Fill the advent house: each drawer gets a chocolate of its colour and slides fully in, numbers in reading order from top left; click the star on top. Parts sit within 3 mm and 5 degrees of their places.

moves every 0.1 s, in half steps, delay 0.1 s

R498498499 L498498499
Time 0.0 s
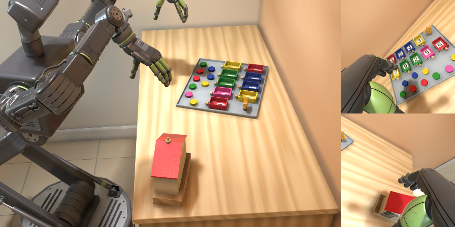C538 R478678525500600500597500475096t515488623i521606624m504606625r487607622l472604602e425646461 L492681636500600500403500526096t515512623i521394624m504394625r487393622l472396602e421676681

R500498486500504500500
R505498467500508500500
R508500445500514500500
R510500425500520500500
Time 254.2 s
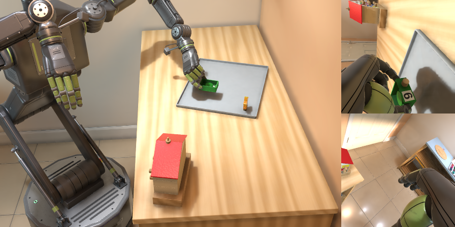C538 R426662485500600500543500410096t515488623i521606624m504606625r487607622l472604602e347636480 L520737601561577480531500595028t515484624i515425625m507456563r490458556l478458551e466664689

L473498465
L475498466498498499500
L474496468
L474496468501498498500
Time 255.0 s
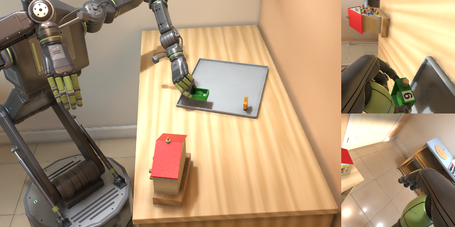C538 R427662485500600500543500410096t515488623i521606624m504606625r487607622l472604602e347636480 L509737586562576481529500596028t515484624i515425625m507456563r490458556l478458551e472671684

L465496452498498499500
L460496448
L454498440498498499500
L448498431
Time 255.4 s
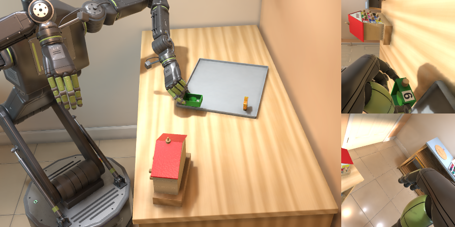C538 R427662485500600500543500410096t515488623i521606624m504606625r487607622l472604602e347636480 L502737575563576481528500596028t515484624i515425625m507456563r490458556l478458551e479677677

L444498423500498500500e545546427
L438498417500496500500e546552408
L436498413e542552396
L436498413498498499500
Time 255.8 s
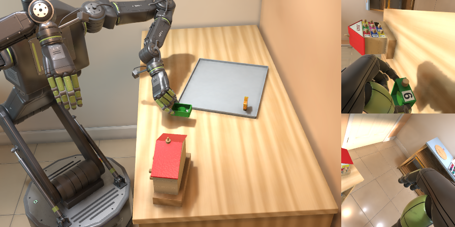C538 R427662485500600500543500410096t515488623i521606624m504606625r487607622l472604602e347635480 L489737558563576483526500596028t515484624i515425625m507456563r490458556l478458551e488688658

L442498412499496497500
L440498411
L441498409500498500500
L444498408498498499500
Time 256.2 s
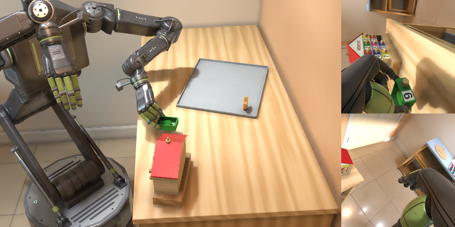C538 R427662484499600500543500410096t515488623i521606624m504606625r487607622l472604602e347635480 L477737539564575484524500597028t515484624i515425625m507456563r490458556l478458551e491699632

L448498406498498499500e485524381
L451498406500498500500
L453496405500498500500
L456498405498498499500
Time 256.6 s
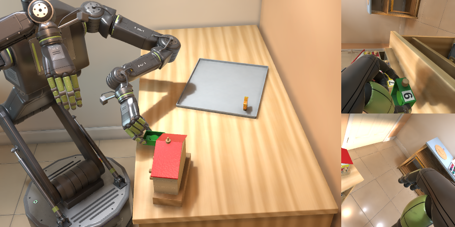C538 R426662484500600500543500410096t515488623i521606624m504606625r487607622l472604602e347635480 L466738518564575485522500597028t515484624i515425625m507456563r490458556l478458551e486704606

L460498402498498499500
L465498403
L467498403497498501500e451492413
L472498403497498501500
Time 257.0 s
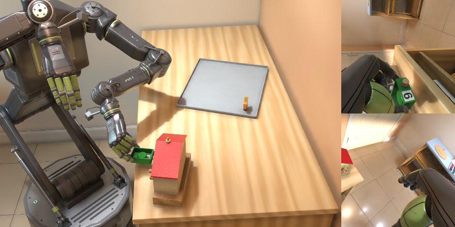C538 R426662484500600500543500410096t515488623i521606624m504606625r487607622l472604602e347635480 L458737496565575486521500598028t515484624i515425625m507456563r490458556l478458551e475704585

L484498407
L500498415498498499500
L520498443
L531498473
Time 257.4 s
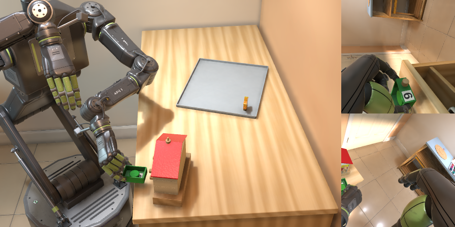C538 R426662484500600500543500410096t515488623i521606624m504606625r487607622l472604602e347635480 L455737477566574488518500598028t515484624i515425625m507456563r490458556l478458551e465701573

L526498494
hold
hold
hold
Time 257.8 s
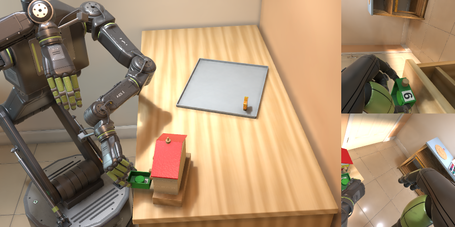C538 R426662484500600500543500410096t515488623i521606624m504606625r487607622l472604602e347635480 L459738475566574487519501598028t515484624i515425625m507456563r490458556l478458551e466701573

hold
hold
L502498504
hold
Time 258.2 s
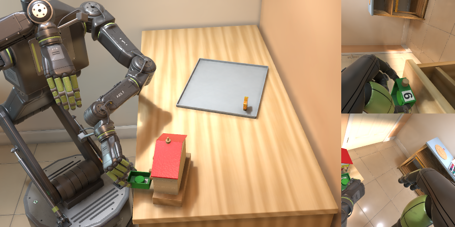C538 R426662484500600500543500410096t515488623i521606624m504606625r487607622l472604602e347635480 L459738475566574487519501598028t515484624i515425625m507456563r490458556l478458551e466701573

L501498506
hold
L501498503
hold
L502498501502500501500
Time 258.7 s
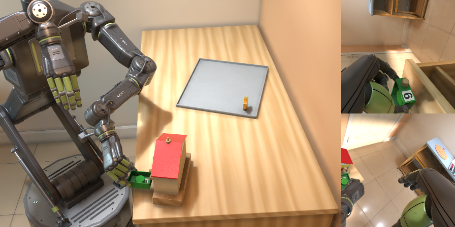C538 R426662484500600500543501410096t515488623i521606624m504606625r487607622l472604602e347635480 L459738475566574487519501598028t515484624i515425625m507456563r490458556l478458551e466701573

L508498498501500503500
L514498497501500503500
L517498500
L516498501
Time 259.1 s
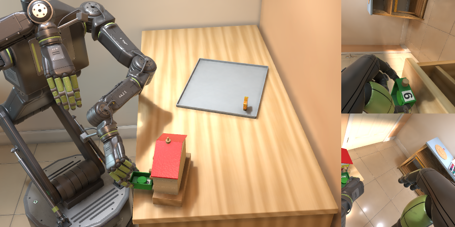C538 R426662484500600500543501410096t515488623i521606624m504606625r487607622l472604602e347635480 L462738474565575488519500598028t515484624i515425625m507456563r490458556l478458551e467701573

L516498501
L512498501
hold
hold
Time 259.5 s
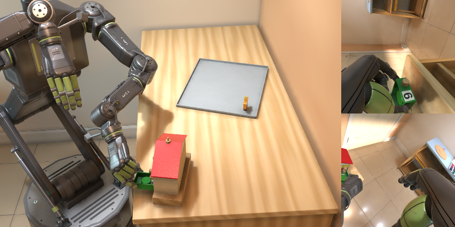C538 R426662484500600500543500410096t515488623i521606624m504606625r487607622l472604602e347635480 L464738474565575488519500598028t515484624i515425625m507456563r490458556l478458551e467701574

L499496502
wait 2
L520498499
L537498496
L537498496
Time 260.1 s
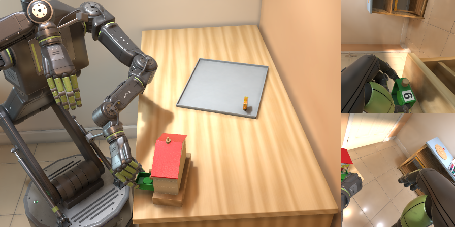C538 R426662484500600500543500410096t515488623i521606624m504606625r487607622l472604602e347635480 L468738473565575488519500598028t515484624i515425625m507456563r490458556l478458551e468700574

L526498498t501481497i502518497m500499500r500499500
L514498500t500494499i501506499m500499500
Lt500501500i500499500m500501500r500501500
Lt500503500i500497500m500501500r500501500
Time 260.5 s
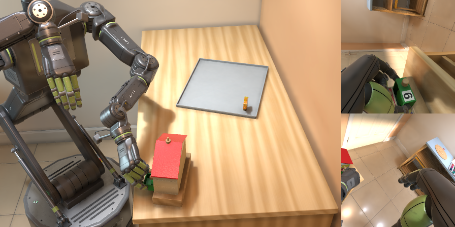C538 R426662484500600500543501410096t515488623i521606624m504606625r487607622l472604602e347635480 L472738472565575488519500598031t514485624i515423625m507455563r490458556l478458551e468700574

Lt500505500i500496500
L501498503i500495500m500501505r500500503l500501504
Lt500502500i500497500m500500506r500501503l500501503
Lm500499507r500501507l501502506
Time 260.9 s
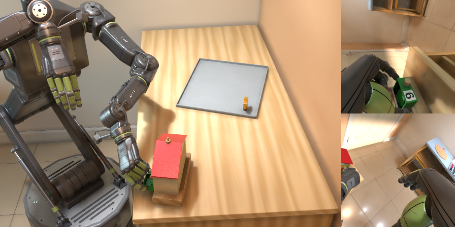C538 R426662484500600500543500410096t515488623i521606624m504606625r487607622l472604602e347635480 L472738472565575488519500598037t514490624i515418625m507457567r490459559l478459554e468700574

L497498505t501499500m500500506l501501503
L480500511r500500504l500500503e502498501
L463502518498502499500m499500503r500500502l500500502
L461502536499502494500r500500502
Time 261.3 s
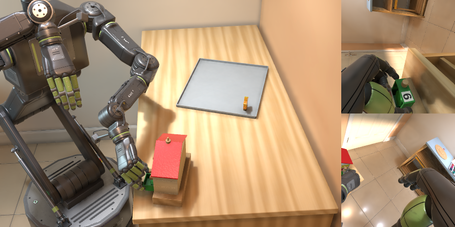C538 R426662484500600500543501410096t515488623i521606624m504606625r487607622l472604602e347635480 L468739474565575487519500598036t515489624i515418625m506457573r490460564l478460558e469700575

L470504547498500492500m500500501r500500502
L492502536l501500501
L515500517
L529498503
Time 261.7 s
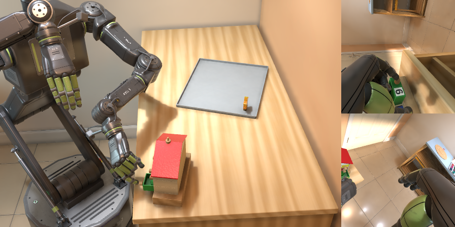C538 R426662484500600500543500410096t515488623i521606624m504606625r487607622l472604602e347635480 L465739481567572486520501598036t515489624i515418625m506457574r490460566l479461559e472703580

L538498497
L534498497
L523496499
L510496500
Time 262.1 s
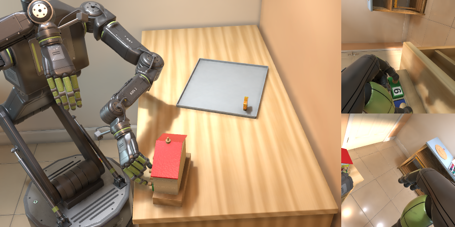C538 R426662484500600500543501410096t515488623i521606624m504606625r487607622l472604602e347635480 L472740480567573486519500598036t515489624i515418625m506457574r490460566l479461559e473702581

hold
L488496504
L476496507
L470496509
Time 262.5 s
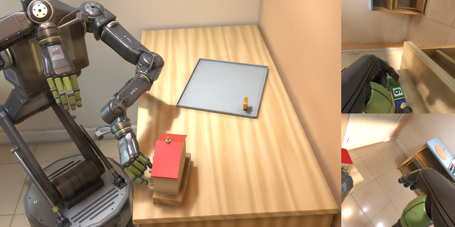C538 R426662484500600500543501410096t515488623i521606624m504606625r487607622l472604602e347635480 L470739480567573486519500598036t515489624i515418625m506457574r490460566l479461559e473702580

L473494508
L482494505
L493498503
hold
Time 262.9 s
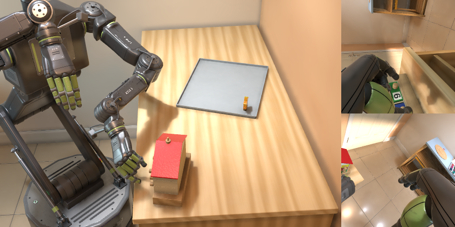C538 R426662484500600500543500410096t515488623i521606624m504606625r487607622l472604602e347635480 L466739481567573486519500598036t515489624i515418625m506457574r490460566l479461559e472702580

L501498503
L499494504t500494500i500506500
L498480518501494503500t500488500i500512500
L496462534500488507500t500489500i500512500e514486507
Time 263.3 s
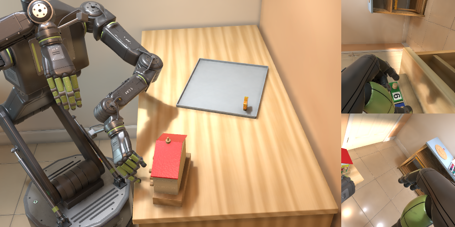C538 R426662484500600500543501410096t515488623i521606624m504606625r487607622l472604602e347635480 L466738482567573488518500598028t515483624i515424625m506457574r490460566l479461559e472702580

L494440554500480514500t500490500i501505500e523480516
L496424573499474519500t500498500i500504500e527478521
L506416587499468523500t500498500i500503500e530478528
L519422596499462526500i500504499e531480533
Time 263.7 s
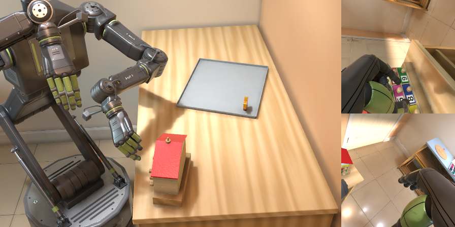C538 R426662484500600500543501410096t515488623i521606624m504606625r487607622l472604602e347635480 L465723497558581498500502600016t515476624i515431625m506457574r490460566l479461559e478698585

L539434602498460528500t500490498i501510498m500500498r500500498l500500499
L557448604494460527500t500497500i500503500m499500500r500501500l500501500
L575468600489460524500t501493499i501507499m500500498r500500498l500500499
L588484594485462521500t500504501i499495501m500500501r500500501l500500501
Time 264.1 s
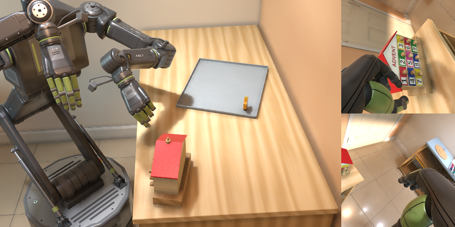C538 R426662484500600500543501410096t515488623i521606624m504606625r487607622l472604602e347635480 L476713518540591507471505595007t515470624i516438625m506457573r490460565l479461559e486697599

L598500587484464520500
L603512580485466519500e520510606
L603518576486468517500
L603520573484470516500
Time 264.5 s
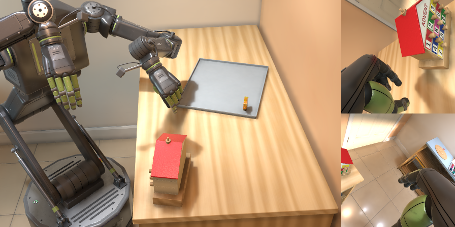C538 R426662484500600500543500410096t515488623i521606624m504606625r487607622l472604602e347635480 L498715535524597505446510584013t515473624i515433625m506457574r490460566l478461560e490700622

L603522573484470516500
L606522572484470516500
L604522571484470516500
L601522572484470516500
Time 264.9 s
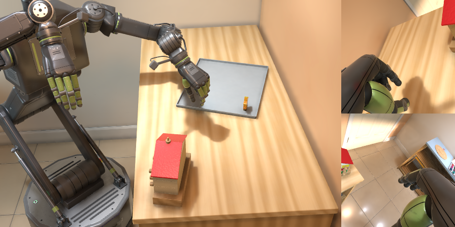C538 R426662484500600500543500410096t515488623i521606624m504606625r487607622l472604602e347635480 L520721550511599497428510568014t515474624i515433625m506457574r490460566l478461560e489701640

L601520572485470514500e493486556
L603520573485470514500
L603522573484470516500
L600522571484472516500
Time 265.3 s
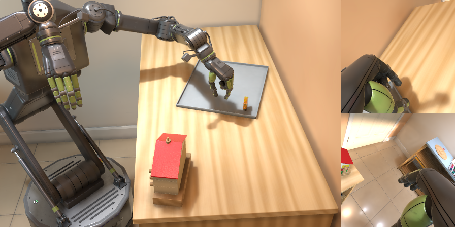C538 R427662485500600500543500410096t515488623i521606624m504606625r487607622l472604602e347635480 L543726565501599487413507549014t515474624i515433625m506457574r490460566l478461560e488699650

L596520568485472514500
L588518563488474514500
L567514548490480510500
L543508532493486507500
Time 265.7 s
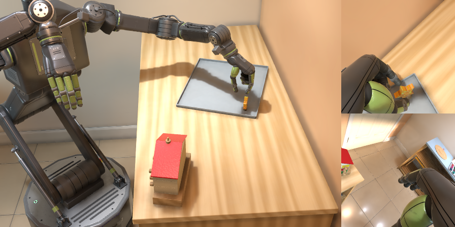C538 R427662485500600500543500410096t515488623i521606624m504606625r487607622l472604602e347635480 L562730578493597477405501532014t515474624i515433625m506457574r490460566l478461560e488698650

L519502515496492502500
L505498503
hold
hold
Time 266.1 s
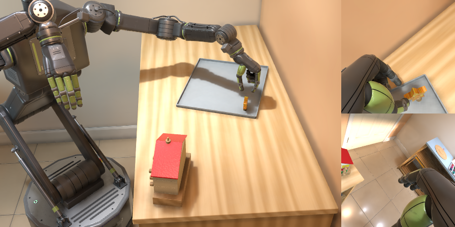C538 R427662485500600500543500410096t515488623i521606624m504606625r487607622l472604602e347635480 L565731580493597475404500529014t515474624i515433625m506457574r490460566l478461560e488698649

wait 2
L494496498
hold
L497496498
L497496498
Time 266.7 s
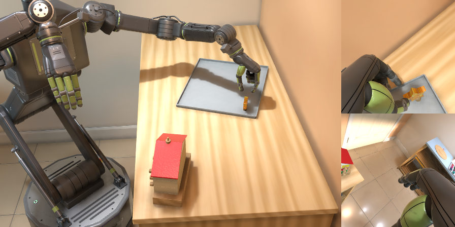C538 R427662485500600500543500410096t515488623i521606624m504606625r487607622l472604602e347635480 L564731580493597475404500529014t515474624i515433625m506457574r490460566l478461560e488698649

hold
hold
L496514492500502500500
L493532485500504500500
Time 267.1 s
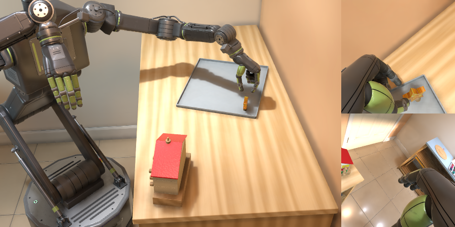C538 R427662485500600500543500410096t515488623i521606624m504606625r487607622l472604602e347635480 L564731579493597475404500529014t515474624i515433625m506457574r490460566l478461560e488699649

L492542483
L494540484500502500500t500494500i500505500
L493536485
L494528491t500495500i501505500
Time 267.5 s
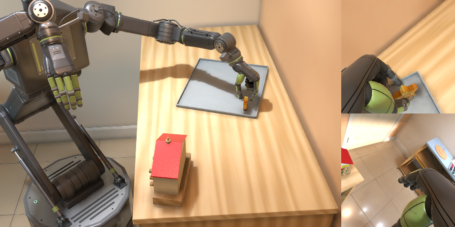C538 R427662484500600500543500410096t515488623i521606624m504606625r487607622l472604602e347635480 L563740576492597476405500531009t515471625i515435625m506457574r490460566l478461560e487703646

L496516495t500495500i501505500
Lt500496500i501505500
Lt500495500i500505500
Lt500497499i500503499
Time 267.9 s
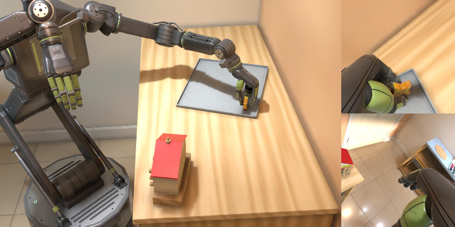C538 R427662485500600500543500410096t515488623i521606624m504606625r487607622l472604602e347635480 L563744575492597476405500531002t515466625i516441626m506457574r490460566l478461560e487704646

Lt501493497i501507497m500500498r500500498l501500498
Lt501491496i502509496m500500497r500500497
Lm500500497r500500497l501500497
Lt500490497i501509497m500500497r500500497
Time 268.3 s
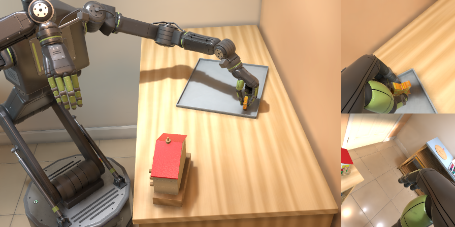C538 R427662485500600500543500410096t515488623i521606624m504606625r487607622l472604602e347635480 L563744575492597476405500531000t515465624i517442625m506457572r490460564l479461558e487704646

L497494501m500500497r500500497l501500497
L497482501m500500497r500500497
L497466501t501491497m500500497r500500497l500500498
L493448495m500500497r500499497l500500498
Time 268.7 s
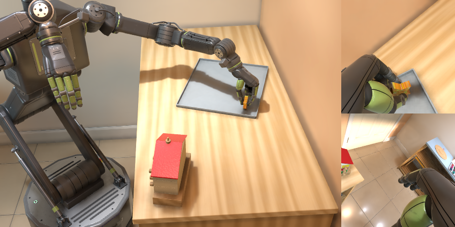C538 R427662485500600500543500410096t515488623i521606624m504606625r487607622l472604602e347635480 L563742575492597476405500531000t515464624i516442625m506456568r490460560l479461555e487703646

L487434487
L470430462m500500497r500499498l500499498
L448436438500498500500e510486478
L437450423500496500500
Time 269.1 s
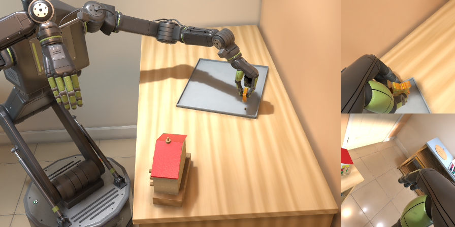C538 R427662485500600500543500410096t515488623i521606624m504606625r487607622l472604602e347635480 L559729569492597475405500531000t515464624i516442625m507456565r490459558l479460552e489699644

L433456418500496500500t502490497i502511497m500499498r499499499l500499499
L431460417
L431460417500496500500r500499499l500499499
L431462417r500498499
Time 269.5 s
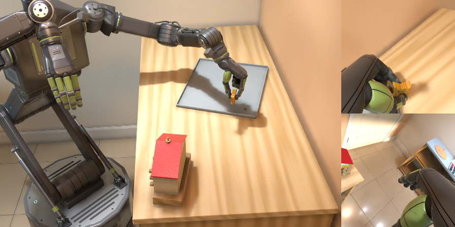C538 R427662484499600500543500410096t515488623i521606624m504606625r487607622l472604602e347635480 L544720551493597475404500528001t515464624i516442625m507455562r490458557l478459551e491700633

L431462417502498501500
L431462417502498501500
L431460417500496500500e498484421
L431460417e495480419
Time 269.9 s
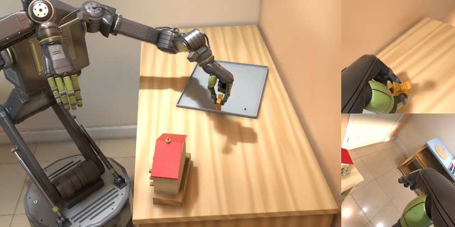C538 R427662484500600500543500410096t515488623i521606624m504606625r487607622l472604602e347635480 L530712533493597476403500526001t515465624i516442625m507455562r490457556l478458551e491698617

L431462417500498500500e488478414
L431462417500498500500
L433462418500496500500
L433462418500496500500
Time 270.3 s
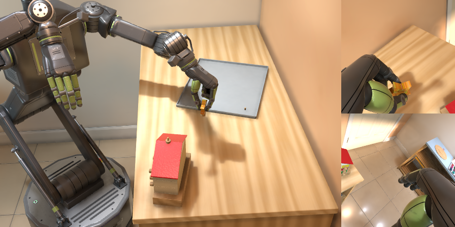C538 R426662484500600500543500410096t515488623i521606624m504606625r487607622l472604602e347635480 L515704515494597475403500524001t515465624i516442625m507455562r490457556l478458551e487693598

L431460417500496500500
L431460417e467448421
L432462419500498500500e463440424
L437466425500496500500e455446428
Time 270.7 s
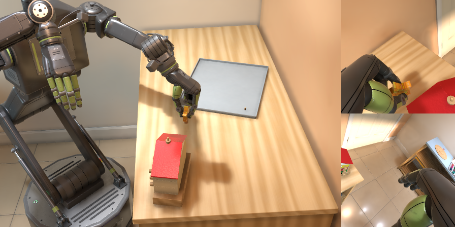C538 R426662484500600500543500410096t515488623i521606624m504606625r487607622l472604602e347635480 L501696497494597476402500521001t515465624i516442625m507455562r490457556l478458551e479683581

L443476432
L461502454
L480524479
L497520498
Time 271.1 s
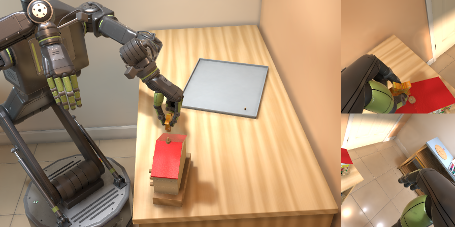C538 R426662484500600500543500410096t515488623i521606624m504606625r487607622l472604602e347635480 L490694484495597476402499520001t515465624i516442625m507455562r490457556l478458551e472679571

L501506503
hold
hold
hold
